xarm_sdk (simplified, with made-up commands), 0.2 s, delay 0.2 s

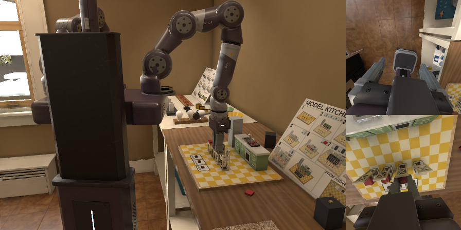R 88 -419 87, 0 1 -100, -97 -26 0, 23. L 452 98 163, 0 0 -100, 0 -100 0, 94. Base. Camera -847 -325 493, 96 9 -28, 8 -100 -2
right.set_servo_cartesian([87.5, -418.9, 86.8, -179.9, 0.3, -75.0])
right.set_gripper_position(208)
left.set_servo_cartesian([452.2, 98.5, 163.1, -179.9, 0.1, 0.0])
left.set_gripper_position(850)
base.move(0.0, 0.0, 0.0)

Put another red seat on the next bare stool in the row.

right.set_servo_cartesian([87.1, -421.3, 84.3, -179.9, 0.2, -75.0])
right.set_gripper_position(100)
